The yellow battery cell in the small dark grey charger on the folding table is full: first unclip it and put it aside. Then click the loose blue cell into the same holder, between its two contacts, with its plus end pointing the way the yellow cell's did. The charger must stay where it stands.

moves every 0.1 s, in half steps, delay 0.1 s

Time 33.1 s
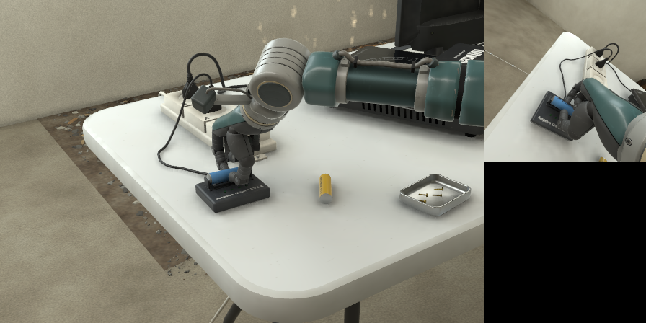C526 R492612462493600497454499589005t518533606i518559608m506545563r490544556l478542551e584563411

R501494496t500498500i500501500
R501484496t500497501i500501500
R501472496t500497501i500502500
R493468492t500497499
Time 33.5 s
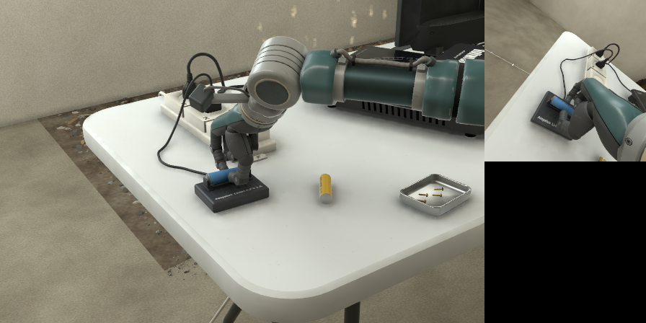C526 R491610462494600497454500589008t518530607i518561608m506545563r490544556l478542551e584562411

R488476489t500500499i500503500m500499505r500498503l500500503
R489486491m500498507r500499503l500499503
R496494495m500498508r500499505l501498506
Rm500500506r500499503
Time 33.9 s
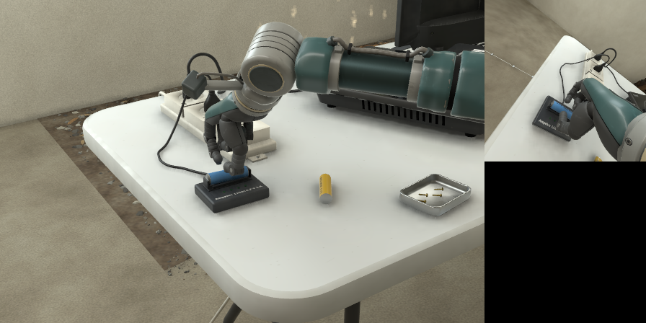C526 R489607461494600497454500589010t518529606i518564608m506543568r490542559l478541554e582561410

Rt499503500i500496499m500501505r500498506l501499505
Rt499505500i500494499
Rt500505500l500500502
Ri500495500
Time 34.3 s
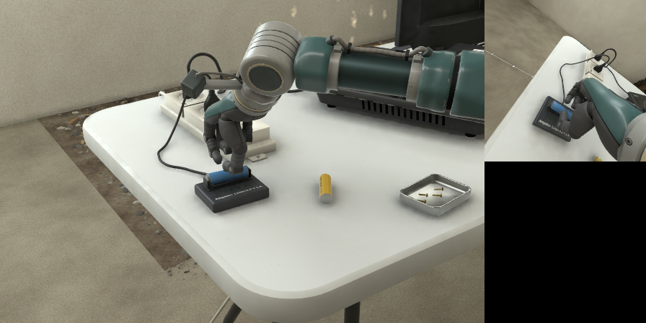C526 R489607461494600497454500589005t517532606i518560608m506544574r490540565l479539559e583561410

Ri500495500
Rt500501500i501495500
Rt500502500i501495500
Rt500503500i501496500
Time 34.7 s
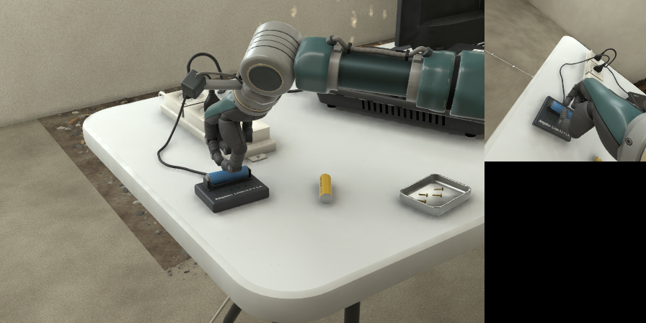C526 R489607461494600497454500589000t518535607i519554608m506544574r490540566l479539560e583561410

Rt500504500i500497500
hold
Rt500504500
R501498497t500505500
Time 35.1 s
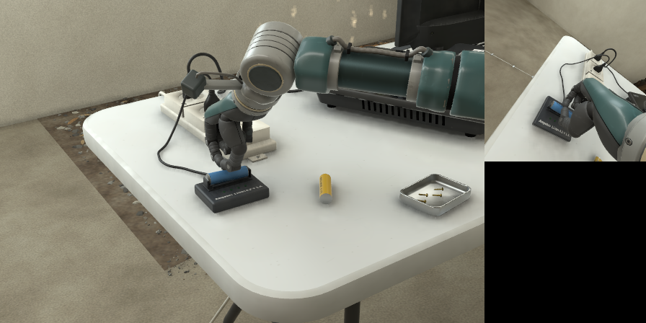C526 R489607461494600497454500589000t518538607i519551608m506544574r490540566l479539560e583561410

R501502497t500502498i500497498
R501508497t501502498i501497498m500500497r500500498l500500498
R503514497r500500497l500500497
R503520497t500502499m500500497r500500497
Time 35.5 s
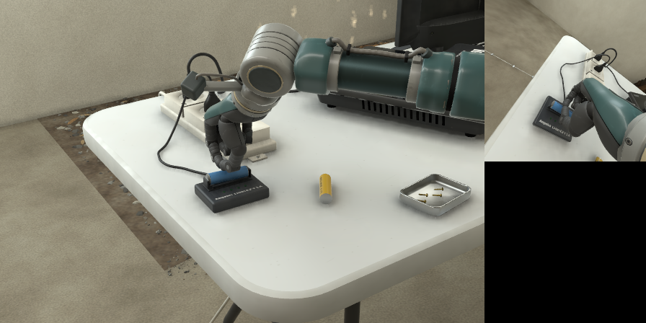C526 R489608461494600497454500589000t518540606i519551608m507544573r490540565l479539559e582562410

R501522497m500500497r500501498l501500498
R501520497t501510495i502491494r500501498l500501498
Rt502517490i503484489m500500497r500501498
Rt503521486i504481486m500500497r500500497l500500498
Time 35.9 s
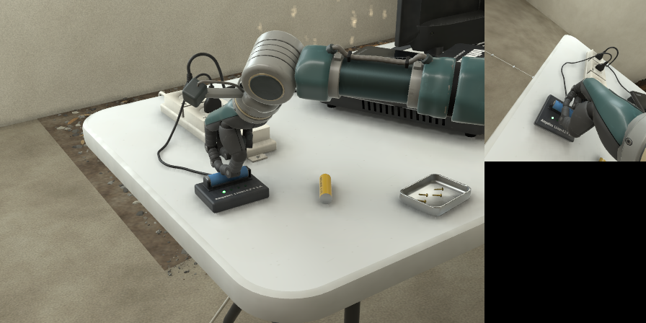C526 R489609461493600497454499589000t517540605i520550606m507544569r490541561l478540556e582563410

Ri504482487m500500497r500500497l501501498
R504516499m500500497l501501498
R504508499t503518489i503485489m500500499l500500499
R504494499t502507497i501496496m500500502r500500502l500500502
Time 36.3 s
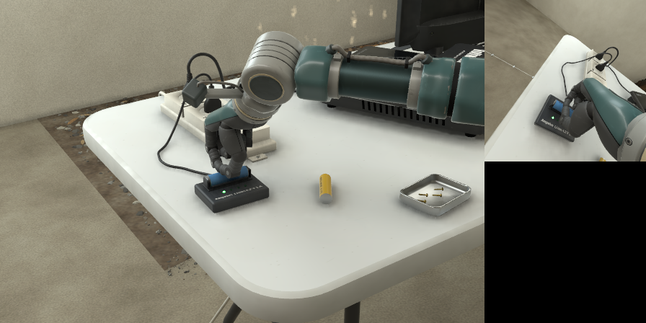C526 R489609461493600497454499589000t517540605i520550606m507544565r490541558l479541553e582563410

R509470497503500501500t500499500i499505500m500497505r500499504l500499502
R520438491511500507500t500489502i498515501m500499508l500499506
R534424487520500515500t499485502i497518502e570482532
R541436484525500517500t499481501i497519501r500500502l501499503
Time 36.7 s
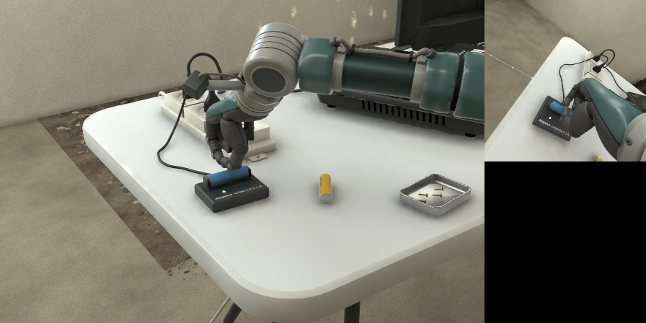C526 R491602460490600502454494588002t517534606i518560607m507542572r491540562l478540558e590561414

R541456484525500519500t498484503i497518504
R539466483525498519500t498487505i498513505r500500502
R539468483527498518500t499492504i499507504r500500502
R541472482527498518500t499495502
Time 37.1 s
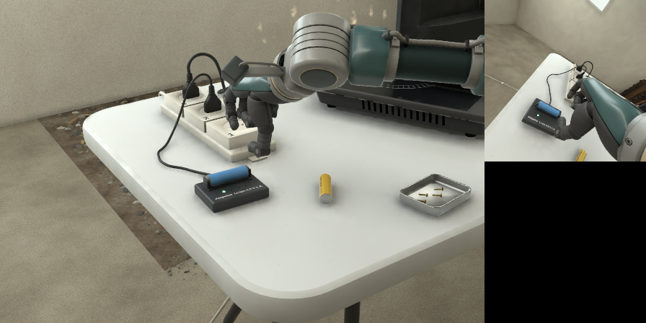C526 R500592458476594523456469584034t515514611i515582612m507543574r491540565l479539559e606558418

R537476484525498517500r499500502
R531482485520498515500
R520488489512498511500
R511494494
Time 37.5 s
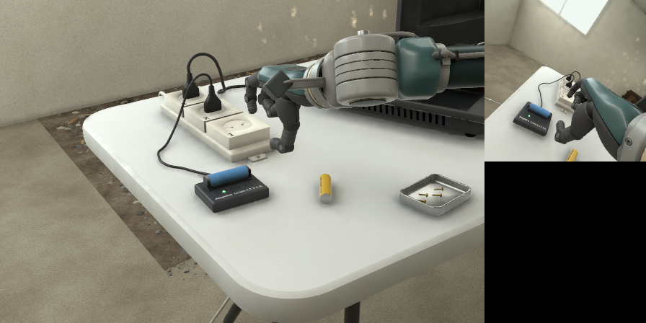C526 R505588456466588535459453578036t515512611i515582613m507543574r490540566l479539559e616555420

hold
R501500497500500500500
hold
hold
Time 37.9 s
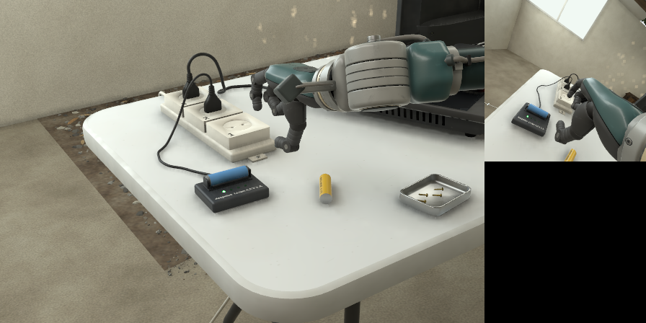C526 R505587456465587535459452578036t515512611i515582613m507543574r490540566l479539559e616555420

R501498497
hold
hold
hold
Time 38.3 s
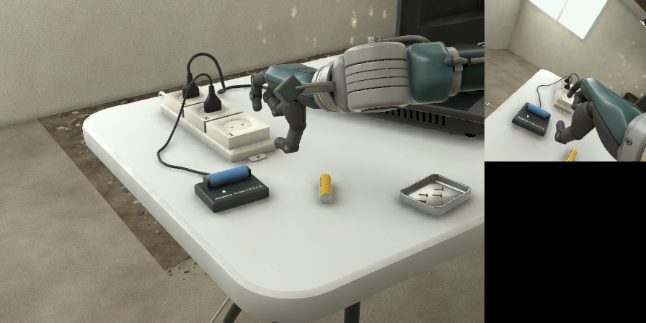C526 R505588456465587535459452578036t515512611i515582613m507543574r490540566l479539559e616555420

hold
hold
hold
hold
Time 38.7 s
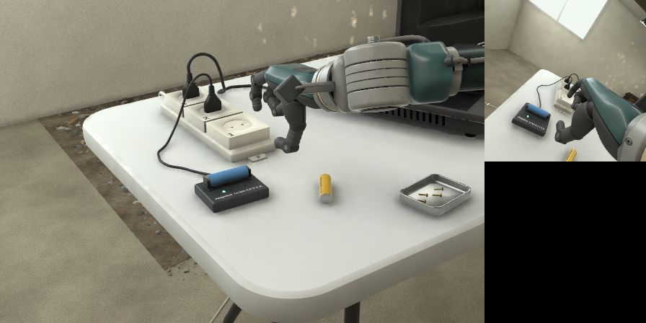C526 R505588456465587535459452578036t515512611i515582613m507543574r490540566l479539559e616555420

done
